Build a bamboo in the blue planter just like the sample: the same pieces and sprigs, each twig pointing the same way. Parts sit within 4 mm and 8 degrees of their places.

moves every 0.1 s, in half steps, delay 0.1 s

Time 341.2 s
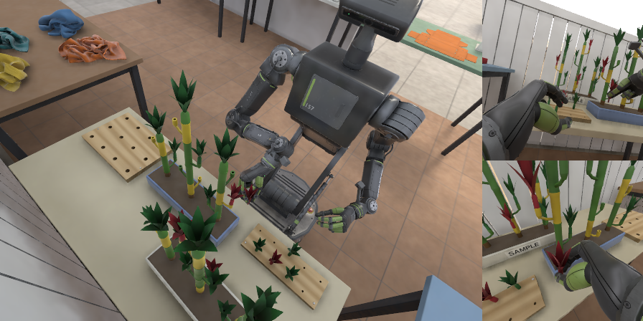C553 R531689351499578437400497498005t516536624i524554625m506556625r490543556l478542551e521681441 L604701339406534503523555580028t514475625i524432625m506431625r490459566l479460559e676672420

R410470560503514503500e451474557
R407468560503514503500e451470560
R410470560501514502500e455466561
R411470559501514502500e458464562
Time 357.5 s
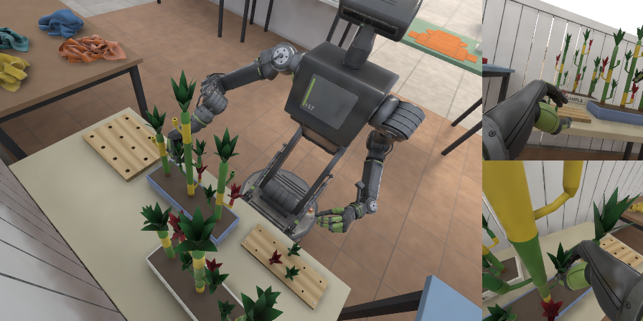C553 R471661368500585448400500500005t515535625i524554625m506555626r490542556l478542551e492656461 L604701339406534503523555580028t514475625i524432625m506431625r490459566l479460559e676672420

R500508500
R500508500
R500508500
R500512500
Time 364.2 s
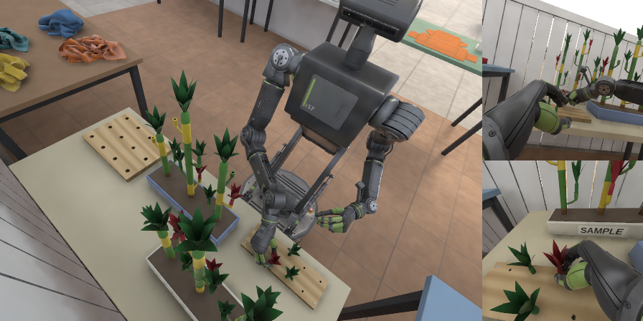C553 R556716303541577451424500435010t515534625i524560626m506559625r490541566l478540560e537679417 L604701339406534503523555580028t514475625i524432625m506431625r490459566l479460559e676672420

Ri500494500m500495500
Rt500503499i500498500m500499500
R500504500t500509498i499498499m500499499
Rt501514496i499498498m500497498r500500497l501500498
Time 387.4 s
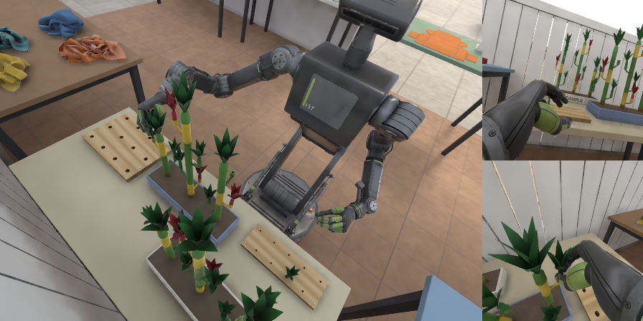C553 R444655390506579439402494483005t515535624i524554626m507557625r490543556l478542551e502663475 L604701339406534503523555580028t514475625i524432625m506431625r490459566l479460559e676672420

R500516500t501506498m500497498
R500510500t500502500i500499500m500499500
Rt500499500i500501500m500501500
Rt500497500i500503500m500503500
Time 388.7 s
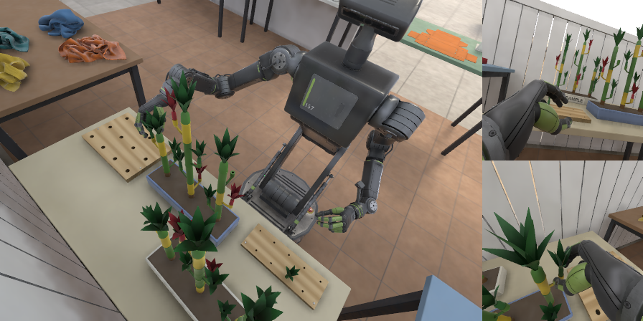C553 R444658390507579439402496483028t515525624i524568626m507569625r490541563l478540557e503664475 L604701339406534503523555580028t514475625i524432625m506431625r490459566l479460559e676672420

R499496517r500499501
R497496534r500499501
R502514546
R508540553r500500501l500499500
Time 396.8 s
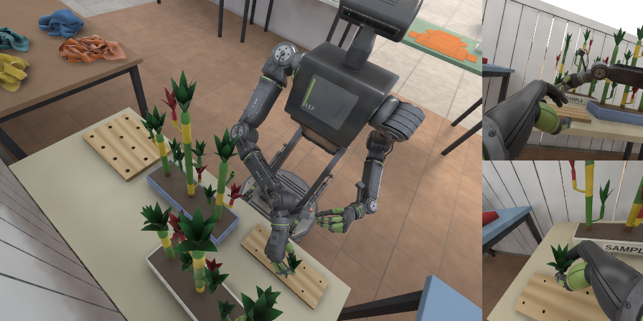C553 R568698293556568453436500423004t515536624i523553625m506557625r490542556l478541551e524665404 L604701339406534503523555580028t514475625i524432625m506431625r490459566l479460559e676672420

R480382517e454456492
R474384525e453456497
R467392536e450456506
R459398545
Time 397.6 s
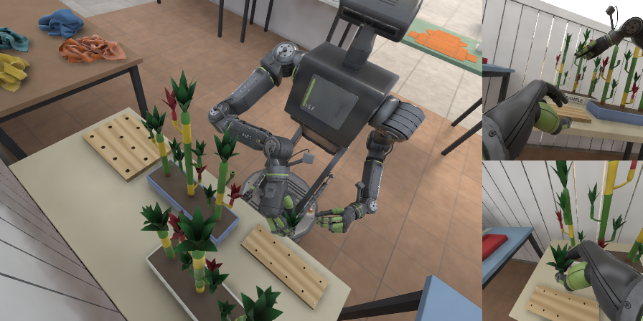C553 R553649309554569452434500425004t515536624i523553625m506557625r490542556l478541551e503648409 L604701339406534503523555580028t514475625i524432625m506431625r490459566l479460559e676672420

R433452588505522506500e452468548
R431460589505524506500e456472553
R430462591505524506500
R429462589508524506500
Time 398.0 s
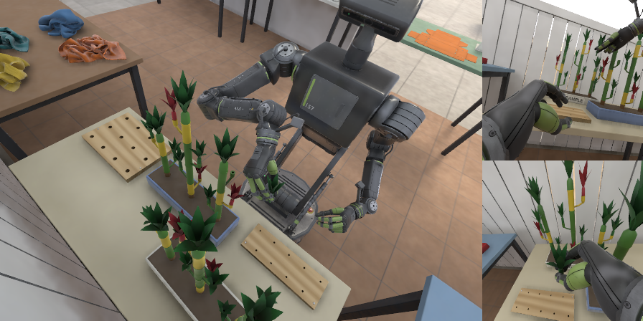C553 R540639326544572446424499436004t515536624i523553625m506557625r490542556l478541551e492642419 L604701339406534503523555580028t514475625i524432625m506431625r490459566l479460559e676672420

R430464591508524506500
R431464589507524505500
R430466588507524505500e470462564
R434472579507522505500e474464566
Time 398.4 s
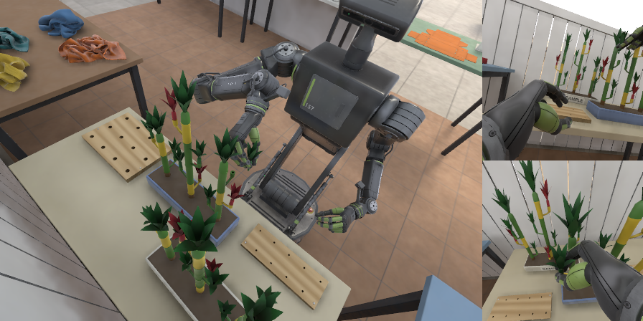C553 R522629348529577442412497453004t515536624i523553625m506557625r490542556l478541551e485636432 L604701339406534503523555580028t514475625i524432625m506431625r490459566l479460559e676672420

R449500545507516505500t500511497m499493497
R470528507505512503500
R488534486
R500526482
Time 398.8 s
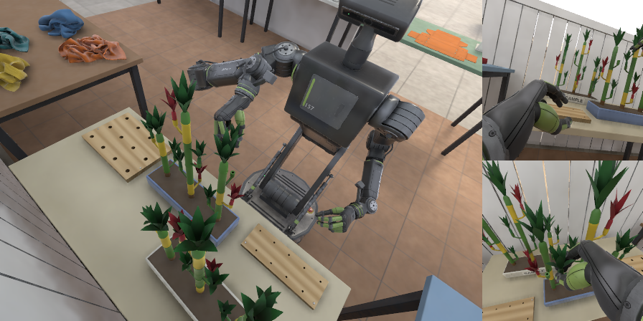C553 R511628358518580442407496465004t515536624i523553625m506557625r490542556l478541551e482632442 L604701339406534503523555580028t514475625i524432625m506431625r490459566l479460559e676672420

R501514489
hold
Rt499508498i500497499m500496498
R502502499
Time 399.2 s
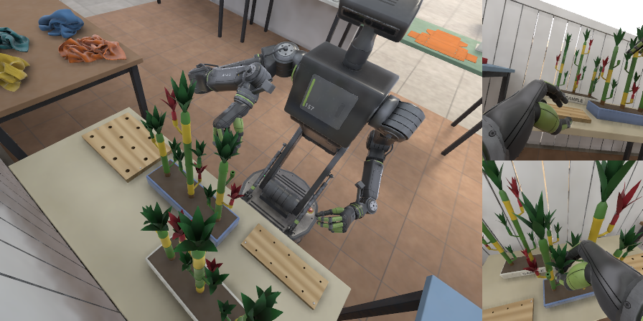C553 R511632356518580443406496465004t515536624i523553625m506557625r490542556l478541551e482634441 L604701339406534503523555580028t514475625i524432625m506431625r490459566l479460559e676672420

hold
hold
hold
R504504486499500498500
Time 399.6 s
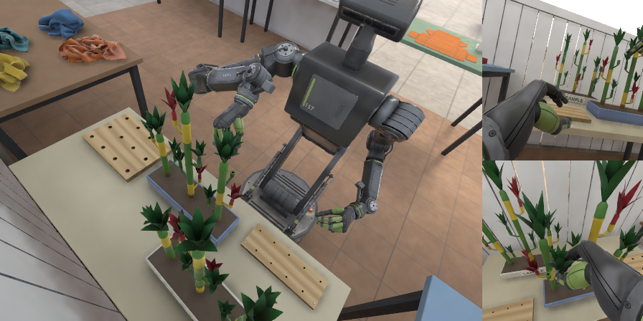C553 R511632356518580443406496465005t514535625i524553625m506557625r490542556l478541551e483634441 L604701339406534503523555580028t514475625i524432625m506431625r490459566l479460559e676672420

R507508471
R509510461497500497500
R509508461496500495500
R507510471
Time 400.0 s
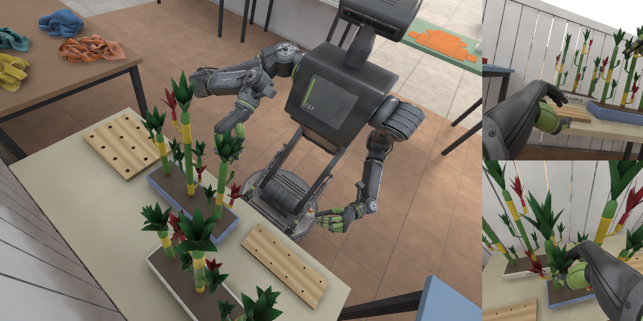C553 R513633351519579441406497465005t514535625i524553625m506557625r490542556l478541551e484636436 L604701339406534503523555580028t514475625i524432625m506431625r490459566l479460559e676672420

R505510481
hold
hold
R500502500
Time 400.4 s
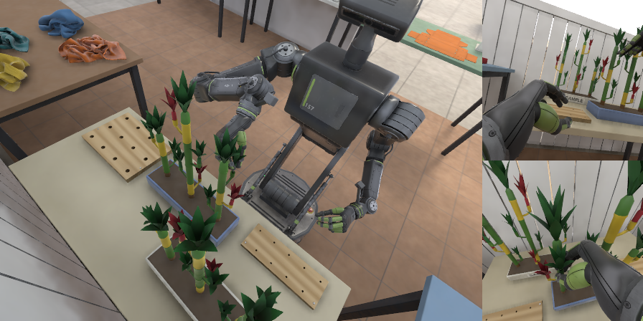C553 R514634346520578441406498465005t514535625i524553625m506557625r490542556l478541551e485637433 L604701339406534503523555580028t514475625i524432625m506431625r490459566l479460559e676672420

hold
hold
R500502500499502498500
R500504500500502497500
R501512502500500497500
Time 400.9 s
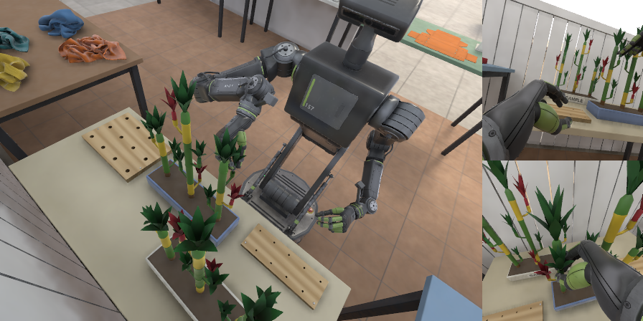C553 R514634346520578440406498466005t514535625i524553625m506557625r490542556l478541551e485637433 L604701339406534503523555580028t514475625i524432625m506431625r490459566l479460559e676672420

R501520502
R500524500
R500522500t500506498i499498499m500496498
R500514500t500502500i500499500m500499500
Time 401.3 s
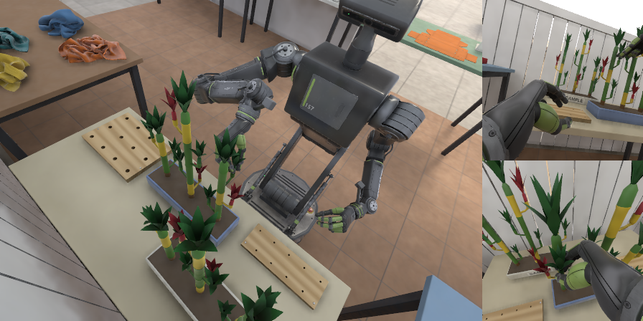C553 R514638346521578441406499466005t514535625i524553625m506557625r490542556l478541551e486639434 L604701339406534503523555580028t514475625i524432625m506431625r490459566l479460559e676672420

Rt500499500i500501500m500501500
Rt500497500i500503500m500503500
Rt500495500i500505500m500505500
Rt500489499i500515500m500512500r500500503l500499501
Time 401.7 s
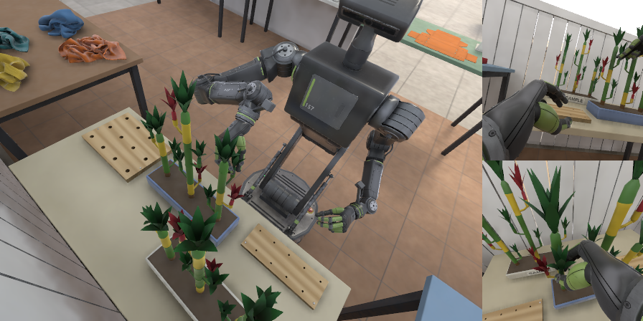C553 R514639346521578440406499466009t514533625i524554625m506559625r490542556l478541551e486640435 L604701339406534503523555580028t514475625i524432625m506431625r490459566l479460559e676672420

Rt501492500i500513500m500508500r500499504l501498505
Rr500498507l500499504
Rt501499500r500499504l500499503
Rt500501500r500501503l500500502
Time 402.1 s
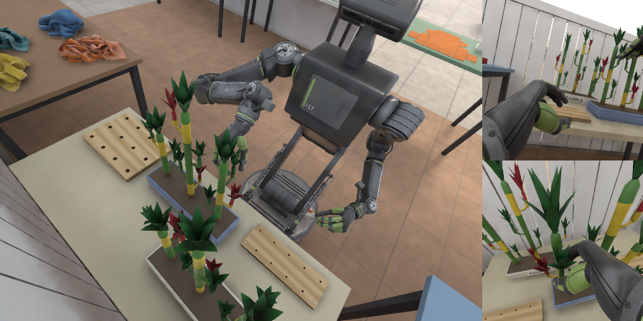C553 R514639346521578440406499466029t515524625i524568625m506568625r490541562l478540555e486640435 L604701339406534503523555580028t514475625i524432625m506431625r490459566l479460559e676672420

Rr500500502
Rr500500502l501500502
R497500503
R493496516r500500502l500500502e493488516
R489490533l500500502
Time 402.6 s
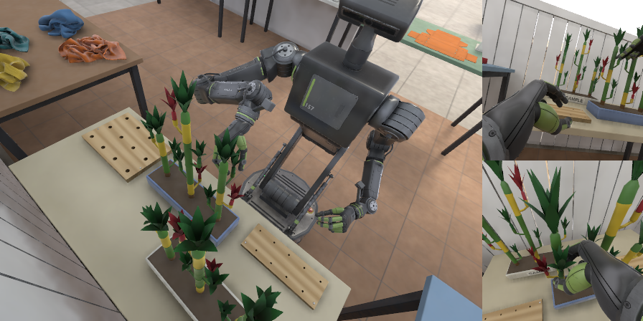C553 R514639347521578441406499466028t515525625i524568625m506568625r490541564l479540558e486640435 L604701339406534503523555580028t514475625i524432625m506431625r490459566l479460559e676672420

R485480544r500499501
R484468553
R481450568
R479436581
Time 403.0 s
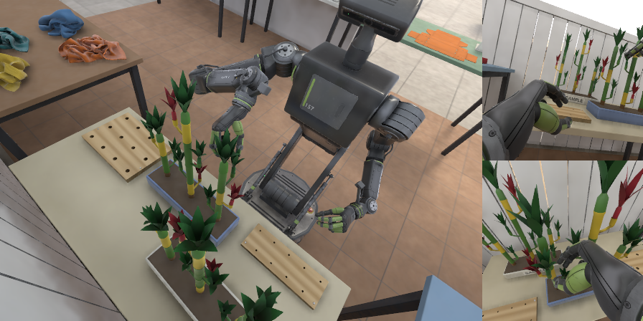C553 R511634356521577440406499466028t515525625i524568625m506568625r490540566l478539559e483637444 L604701339406534503523555580028t514475625i524432625m506431625r490459566l479460559e676672420

R477428587500498500500
R477428590500496497500
R475426592498494491500e502450608
R474428590498490486500
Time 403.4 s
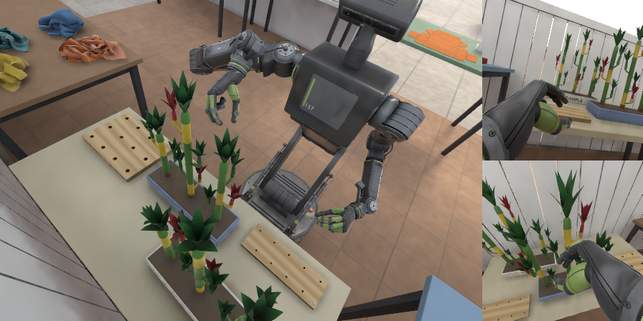C553 R506617377523577440406501465028t515526625i524568625m506568625r490540566l478539559e480627460 L604701339406534503523555580028t514475625i524432625m506431625r490459566l479460559e676672420

R471426593499486483500
R468428590497484481500
R468444577496484483500e539482587
R468460564497486484500e523510543
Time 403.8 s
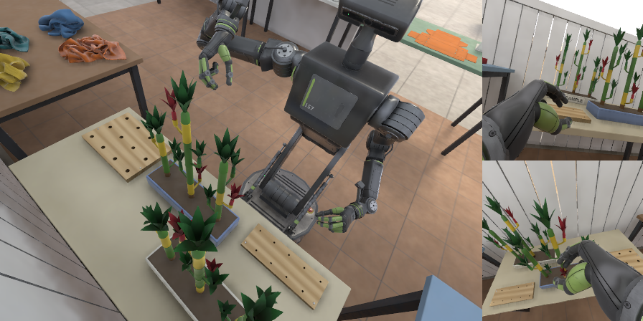C553 R501603395536573442410510457028t515526625i524568625m506568625r490540566l478539559e486618486 L604701339406534503523555580028t514475625i524432625m506431625r490459566l479460559e676672420

R463478552498488486500e504536499
R450524518497488487500e496576467
R442574481496488485500
R450602453495492488500
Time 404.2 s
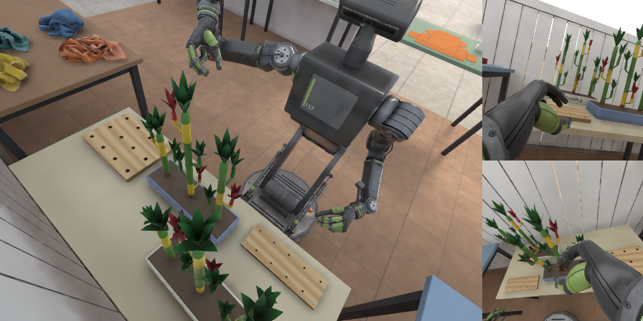C553 R491601405552565444418519446028t515526625i524568625m506568625r490540566l478539559e488626489 L604701339406534503523555580028t514475625i524432625m506431625r490459566l479460559e676672420

R464606444495496494500
R472610448493502498500
R477614457490508501500
R484620472488512505500
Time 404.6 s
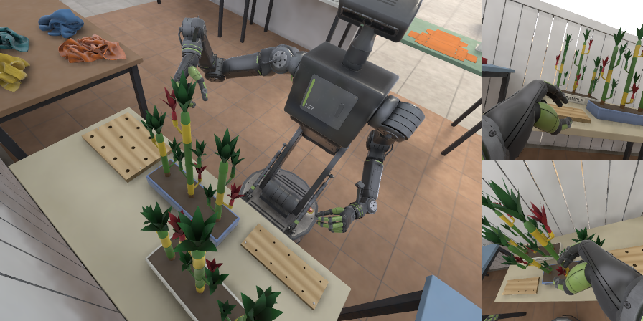C553 R483624394556559442420520444028t515526625i524568625m506568625r490540566l478539559e493648482 L604701339406534503523555580028t514475625i524432625m506431625r490459566l479460559e676672420

R488622486486516509500
R494622505488520510500
R500622521488522510500
R506620535486522509500
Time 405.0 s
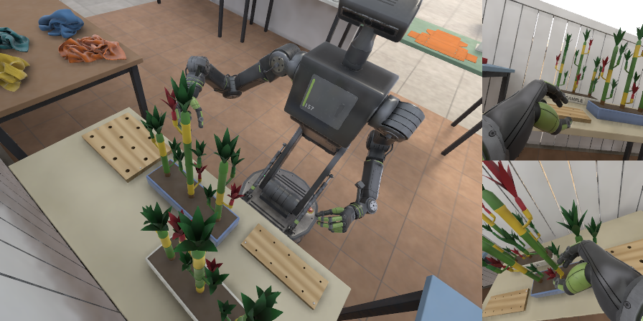C553 R481650392545556430413510452028t515526625i524568625m506568625r490540566l478539559e512669483 L604701339406534503523555580028t514475625i524432625m506431625r490459566l479460559e676672420

R509616545488520507500
R511612551491516508500
R513608552494512505500e620516512
R512592545496506501500
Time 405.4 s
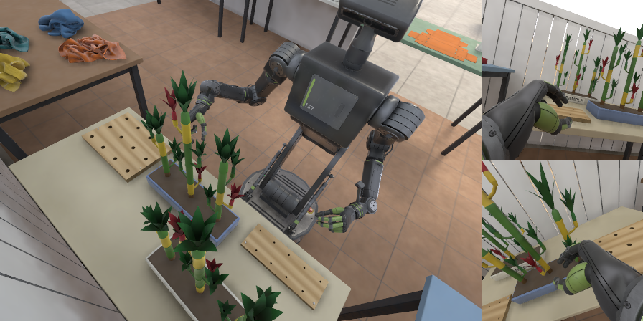C553 R482675402532551420407501464028t515526625i524568625m506568625r490540566l478539559e544681489 L604701339406534503523555580028t514475625i524432625m506431625r490459566l479460559e676672420

R507576536
R503554526500502500500
R502534514
R501518504
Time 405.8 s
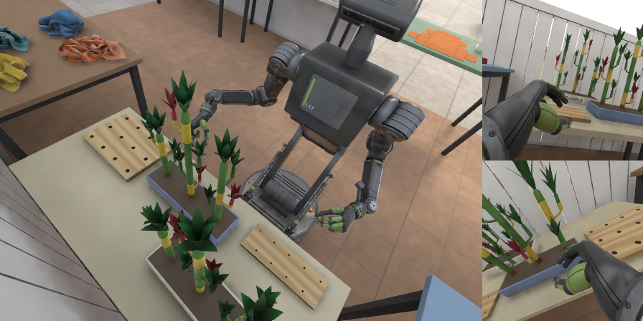C553 R484688409530550419406500466028t515526625i524568625m506568625r490540566l478539559e558681491 L604701339406534503523555580028t514475625i524432625m506431625r490459566l479460559e676672420

hold
hold
hold
hold
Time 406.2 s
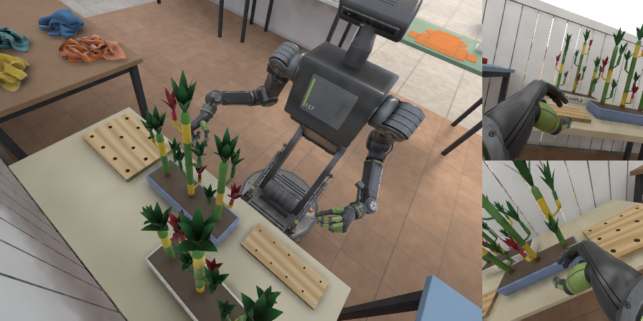C553 R484690410530550419406500466028t515526625i524568625m506568625r490540566l478539559e559681491 L604701339406534503523555580028t514475625i524432625m506431625r490459566l479460559e676672420

hold
R500502497
hold
hold
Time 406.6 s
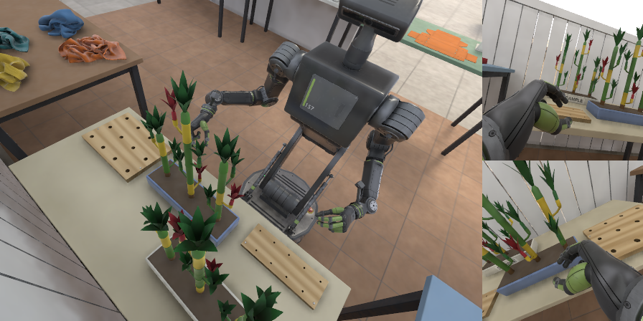C553 R484690410530550419406500466028t515526625i524568625m506568625r490540566l478539559e559681491 L604701339406534503523555580028t514475625i524432625m506431625r490459566l479460559e676672420

hold
hold
hold
hold
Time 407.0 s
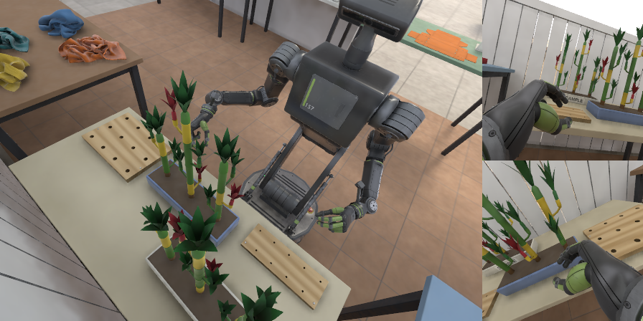C553 R484690410530550419406500466028t515526625i524568625m506568625r490540566l478539559e559681491 L604701339406534503523555580028t514475625i524432625m506431625r490459566l479460559e676672420

done
